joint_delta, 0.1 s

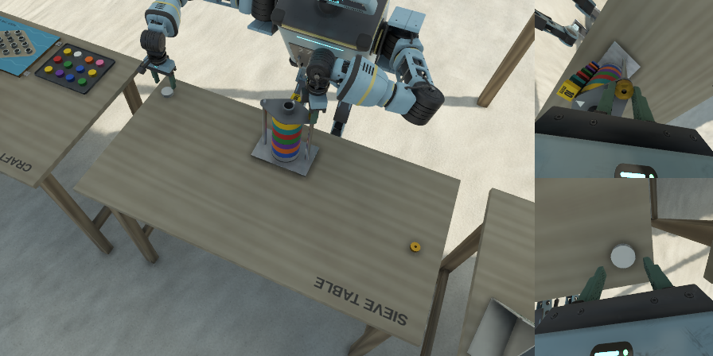R joints 134 97 -112 107 86 -84 10, 367 -559 58, 0 0 -100, 0 -100 0, 66. L joints 131 27 -76 106 105 -105 -158, 444 85 259, 0 0 -100, 87 49 0, 29. Torso joints 366. Base. Camera 1266 298 1241, -48 -21 -85, -42 91 1

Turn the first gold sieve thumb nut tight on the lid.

R499500499499500501500500 L525505467502518527685510
